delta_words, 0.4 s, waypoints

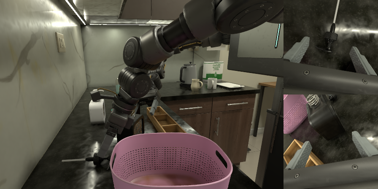R -4 248 653, -31 51 -81, -83 27 49, 90. L -117 260 437, -46 89 -2, -3 1 100, 90. Camera 331, -1 25 97, 100 3 0

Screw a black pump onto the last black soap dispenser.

R left 12 down 20 near 26 tipaway 1 ccw 9 tipleft 17 L right 0 tipaway 0
